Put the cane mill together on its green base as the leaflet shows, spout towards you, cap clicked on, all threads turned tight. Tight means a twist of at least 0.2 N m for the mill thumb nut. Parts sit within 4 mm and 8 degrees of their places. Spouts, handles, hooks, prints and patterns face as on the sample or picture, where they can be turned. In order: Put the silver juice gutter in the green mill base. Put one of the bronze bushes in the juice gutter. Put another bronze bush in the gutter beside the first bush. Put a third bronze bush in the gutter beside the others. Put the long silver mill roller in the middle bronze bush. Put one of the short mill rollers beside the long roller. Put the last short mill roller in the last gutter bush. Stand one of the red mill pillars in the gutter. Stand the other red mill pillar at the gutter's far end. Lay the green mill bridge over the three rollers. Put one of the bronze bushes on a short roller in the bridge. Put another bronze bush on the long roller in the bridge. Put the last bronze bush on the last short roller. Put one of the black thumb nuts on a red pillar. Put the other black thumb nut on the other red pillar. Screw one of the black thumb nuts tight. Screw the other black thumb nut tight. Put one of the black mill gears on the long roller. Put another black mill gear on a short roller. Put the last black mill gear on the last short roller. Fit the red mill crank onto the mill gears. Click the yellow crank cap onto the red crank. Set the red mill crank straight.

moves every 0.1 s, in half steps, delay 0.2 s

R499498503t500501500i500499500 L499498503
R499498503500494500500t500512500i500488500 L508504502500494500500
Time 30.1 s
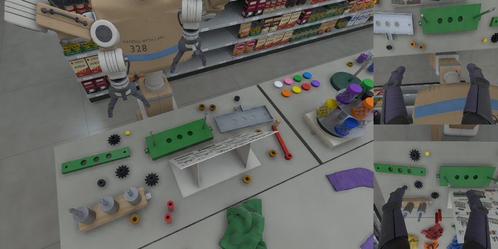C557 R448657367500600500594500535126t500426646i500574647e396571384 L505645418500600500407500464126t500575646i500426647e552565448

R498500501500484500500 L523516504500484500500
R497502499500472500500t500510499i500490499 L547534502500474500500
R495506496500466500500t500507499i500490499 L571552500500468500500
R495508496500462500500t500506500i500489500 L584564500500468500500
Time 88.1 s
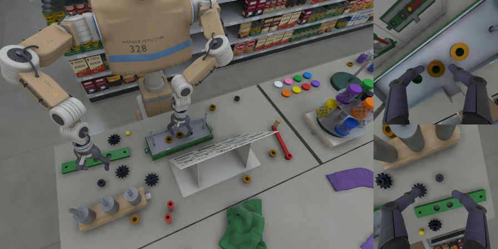C557 R412699322500598481400500501069t500457646i500542647e376604369 L497719378499599483401501517050t500535646i500468646e535620417

L502492504501500502500
hold
hold
Lt500490500i500509501
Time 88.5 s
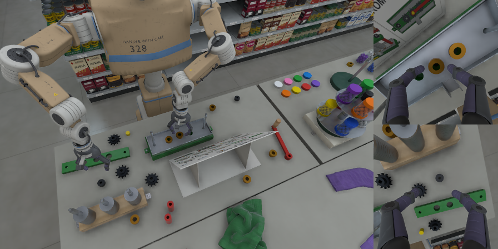C557 R412699322500598481400500500069t500457646i500542647e376604369 L497717378497599483401500517048t500532646i500468646e537619417

Lt500482501i500524500
Lt500482500
Lt500485499
Lt500492499
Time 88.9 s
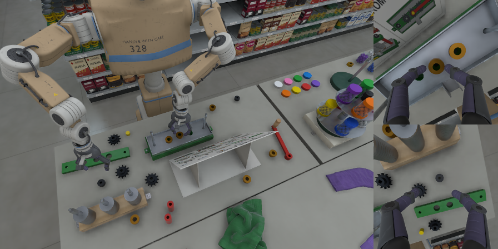C557 R412699322500598481400500500069t500457646i500542647e376604369 L497717378497599483401500517021t500520647i500482647e537619417

hold
hold
hold
hold
L502504504
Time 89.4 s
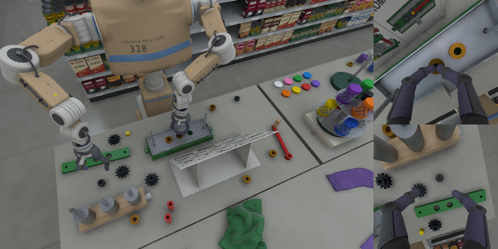C557 R412699322500598481400500500069t500457646i500542647e376604369 L497717378497599483401500517000t500509646i500492646e537619417

L502510504
L499512503
L502514504i500498501
L504518503i500497503
L504520503t500502501i500495504
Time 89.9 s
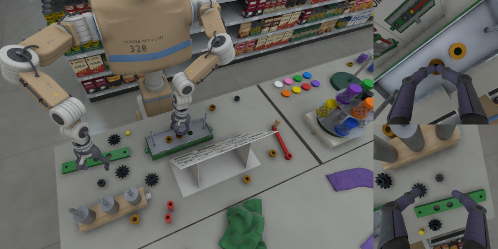C557 R412699323500598481400500501069t500457646i500542647e376604369 L497719378497599483401500517000t500508646i500494645e536621417

L502520504i500494504
L501522506t500504503i500492504
L503524505t500506504i500490505
hold
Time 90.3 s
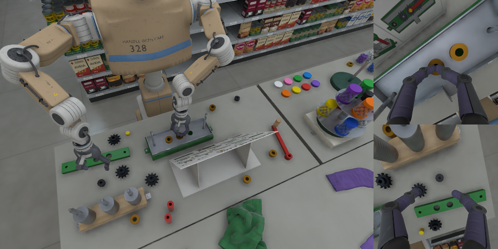C557 R412699323500598480400500500069t500457646i500542647e377605369 L497720377497598482401500517000t500506645i500494646e536622417

Lt500504501i500498500
Lt500506502i500497500
R502496499 L505518504
R497494486490504499500 L506490506t500502502i500499502
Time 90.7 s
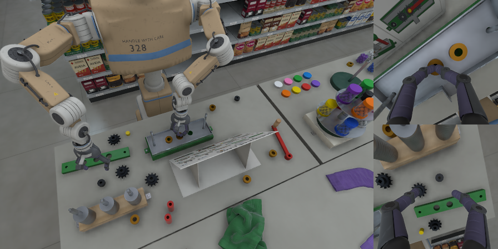C557 R412699323500598481400500500069t500457646i500542647e377605369 L497720377497598483401500517000t500506644i500493645e536622417

R493492467479510500500e487516500 L507462512t500502501
R484490441469514501500e487528498 L514444542t500502500i500497501
R475488420465516503500e503524496 L525444575497500499500t500513500i500487500e557452512
R472486406462518505500 L539464597t500525501i500475500e566462521
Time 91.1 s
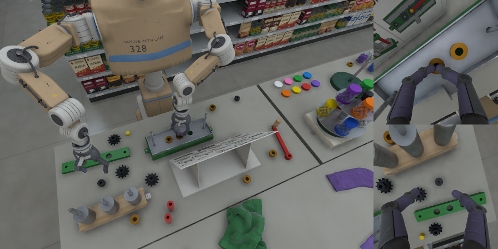C557 R411698317499596472400500505069t500457646i500542647e375607369 L498716378497599483401500517000t500508645i500492647e539617418

R476486402462518505500 L547484602t500522501
R487488398461520508500 L556498602
R496490397462520509500 L561504599506498499500
R509492420466516509500 L567510593511498499500
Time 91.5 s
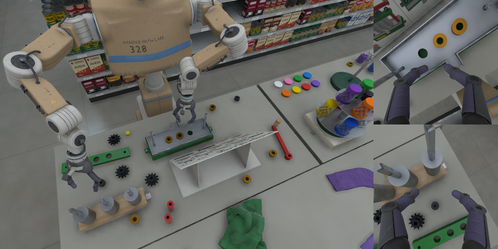C557 R405696297491586450402500518069t500457646i500542647e380612367 L505710397497598481401500517045t500531646i500470647e553612423

R511494444472514506500 L571512589512500498500
R508494473481508503500e530532497 L577514583512500498500
L582516576514500497500
L588520566515500499500
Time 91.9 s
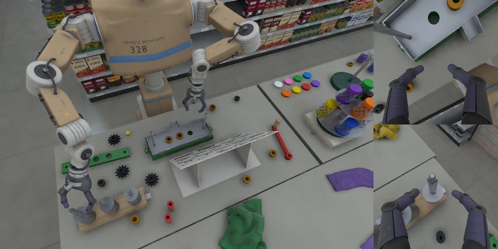C557 R406695281480574435404500529069t500457646i500542647e390618366 L519713415498599487401500517050t500534646i500467647e566614430

R502496504 L591520553514500497500
Re509504500 L588522541512500498500e564522572
L572518527508502498500
L543510515
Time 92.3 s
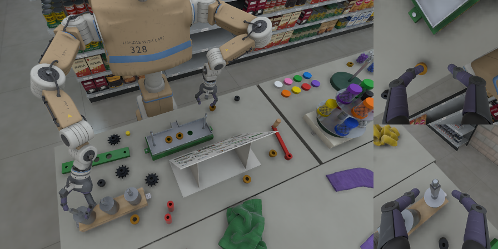C557 R406695280480572434404500529069t500457646i500542647e390619366 L537717428499600497401500516050t500534646i500467647e581617445

L515502507502500499500
hold
hold
hold
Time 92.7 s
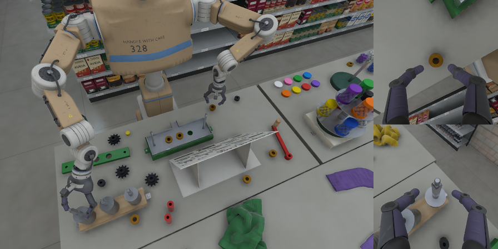C557 R407695280480572434404500529069t500457646i500542647e390619366 L545719431499600500401499517050t500534646i500467647e585618450

hold
R500496504 L500498500
R501494506 L497498499
hold
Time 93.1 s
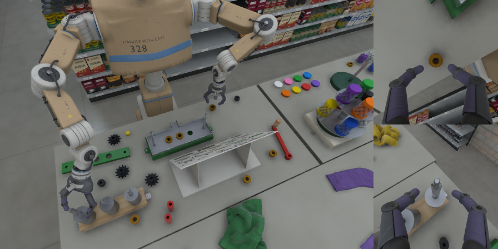C557 R407695280480572434404500529069t500457646i500542647e390619366 L545719430500600500401500517050t500534646i500467647e584618449

hold
hold
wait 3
L500520500
L502540499501500497500
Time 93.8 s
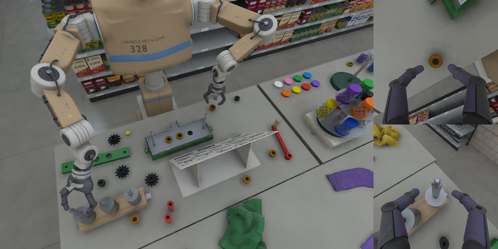C557 R407695281480572434404500529069t500457646i500542647e390618366 L544719430500600500401500517050t500534646i500467647e584618449

R499498503 L501546502
L500538500
L499520503
L499506503
